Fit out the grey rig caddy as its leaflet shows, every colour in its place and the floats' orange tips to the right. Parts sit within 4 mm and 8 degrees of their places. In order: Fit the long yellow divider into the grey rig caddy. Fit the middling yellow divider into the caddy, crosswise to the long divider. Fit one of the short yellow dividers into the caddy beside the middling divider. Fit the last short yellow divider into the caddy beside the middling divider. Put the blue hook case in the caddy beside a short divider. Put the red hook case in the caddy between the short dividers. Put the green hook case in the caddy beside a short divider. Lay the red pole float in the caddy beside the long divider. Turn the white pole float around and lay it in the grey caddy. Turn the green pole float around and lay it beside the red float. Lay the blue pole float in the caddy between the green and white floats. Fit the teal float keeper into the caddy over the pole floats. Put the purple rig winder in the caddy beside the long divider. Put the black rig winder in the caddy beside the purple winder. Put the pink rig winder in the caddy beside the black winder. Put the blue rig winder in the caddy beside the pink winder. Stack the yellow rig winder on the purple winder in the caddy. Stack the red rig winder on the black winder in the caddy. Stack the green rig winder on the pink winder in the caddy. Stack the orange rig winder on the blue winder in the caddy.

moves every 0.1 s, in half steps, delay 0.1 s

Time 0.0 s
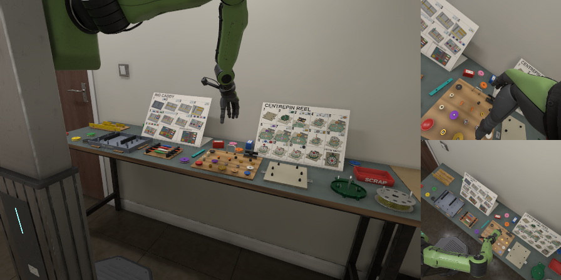C519 R523557490500600500538500593096t515488623i521606624m504606625r487607622e516448426

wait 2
Ri501500500r500489501
Ri502500500m501500500r500458494
Ri502500500m502500500r502437467
Rm502500500r503450448
Rr502478458
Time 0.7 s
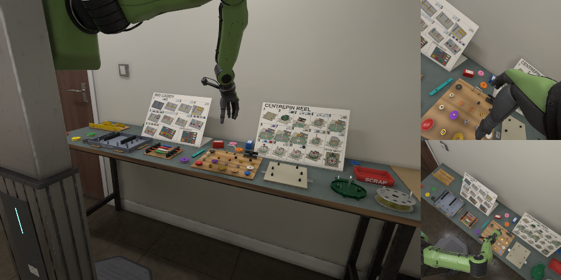C519 R523557490500600500538500593096t515488623i523605624m505606625r488562613e516448426

Rr501496479
Rr500499493
Rt500501500i500498501m500499500r500500495
R507504491502504499500t500509501i500488501m500491500
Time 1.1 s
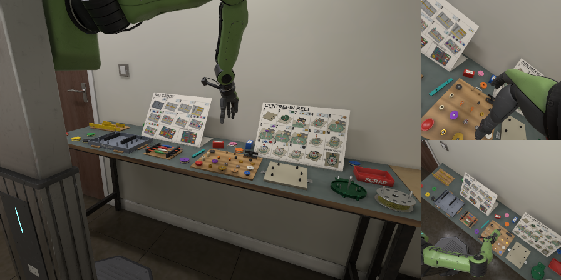C519 R523557490500600500538500593096t515488623i523606624m506606625r490539570e516448426

R519508476506512495500t500511501i500486501m500488500r500501498
R531516457509520492500t500514501i501489500m500488500
R538524440509526490500t500512500i501490500m500488500
R536530427509532490500t500513500i500489500m500488500
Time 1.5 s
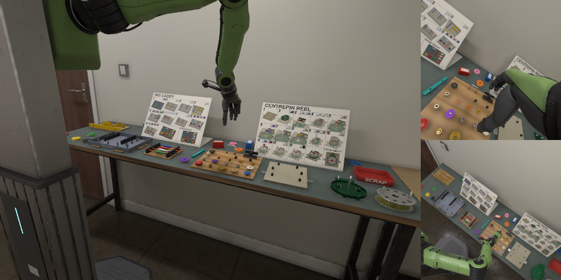C519 R526559486503600503545496589078t515499624i523591626m506595625r490540566e517453419

R528536423507534490500t500513500i500489500m500488500
R519540420503536490500t500512500i500489500m500488500
R509544417500536492500t500510500i500488500m500488500
R498548418497536495500t500509500i500487500m500488500
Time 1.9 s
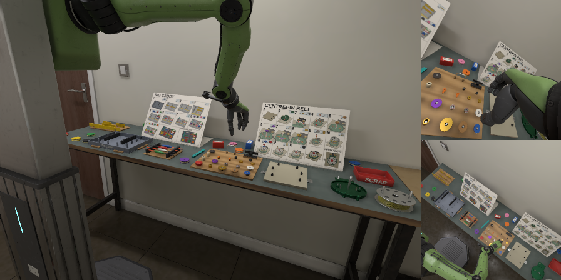C519 R533566471511599507564488576049t515515624i524578626m506580625r490540566e516467399

R488552418497534497500t500509500i500488500m500488500e455590412
R478554419494534500500t500510500i500494500m500493500
R464554421491534502500t500509500i500496500m500494500
R454554429489532503500t500504500
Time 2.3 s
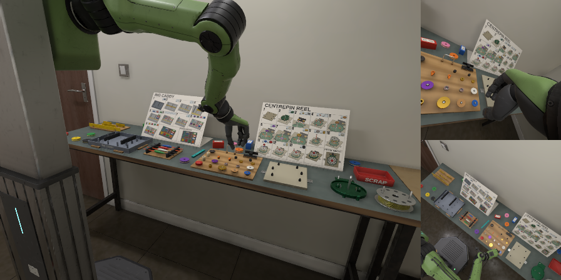C519 R531577454514599501580488558023t515526625i524564626m506565626r490540566e507485381

R446554435488530507500t500501499i500497499m500498499
R445548447489526509500t501508497i499495498m500495498r500500498
R448542456491520510500t500501500i500500499m500499500r500499500
R462528472494514507500i500502501r500500501
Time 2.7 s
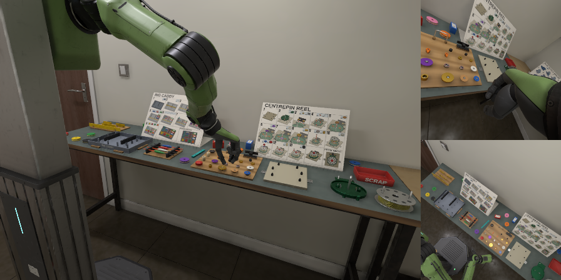C519 R521587440509599491591495541013t515532623i524560625m506561625r490540566e493502370

Rr500500501
hold
R500500500
hold
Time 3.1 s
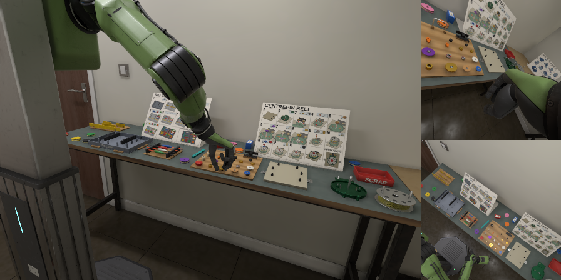C519 R516591436505599488594499535015t515532624i524562626m506561625r490540566e488507367

B500500501
B500500505
B500500511
B500500518
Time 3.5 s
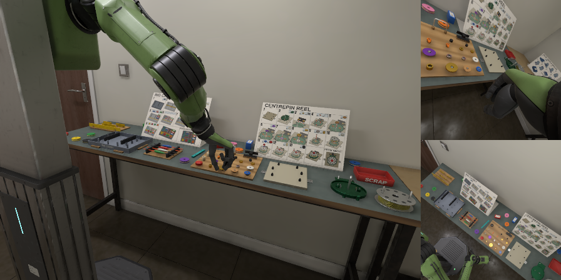C519 R516591437505599488593499536015t515532624i524562626m506561625r490540566e489507368

B500500523
R499500502 B500500529
B500500534
B500500539
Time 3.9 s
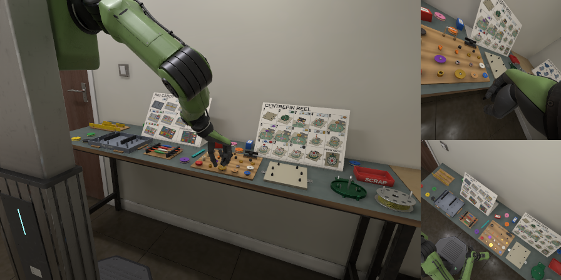C519 R515591446506599488591499542015t515532624i524562626m506561625r490540566e491507374

B500500544
B500500549
R498500501 B500500554
B500500558
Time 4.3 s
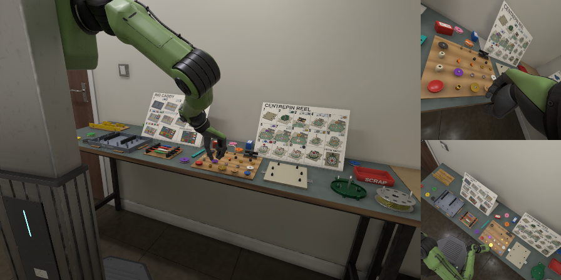C519 R510591462508599489585499553015t515532624i524562626m506561625r490540566e496508387

B500500563
B500500567
R499500502 B500500571
B500500574
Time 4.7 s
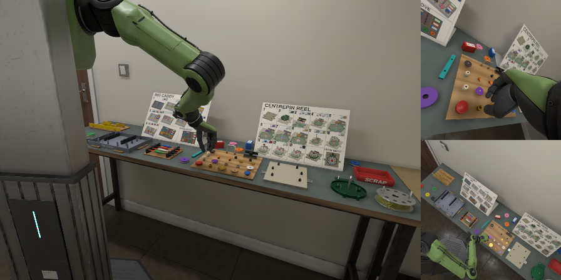C519 R500591484509599491574499568015t515532624i524562626m506561625r490540566e500508406

R500500500500498500500 B500500578
B500500581
B500500583
R498500501 B500500585
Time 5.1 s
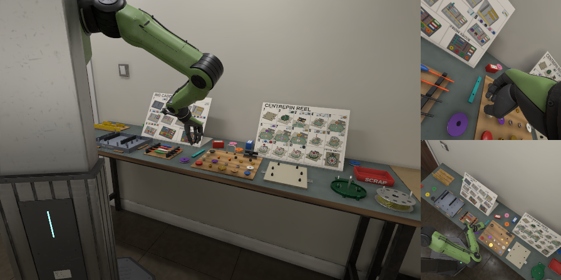C519 R483591507511599493556499583015t515532624i524562626m506561625r490540566e500508431

B500500587
B500500590
B500500591
B500500592
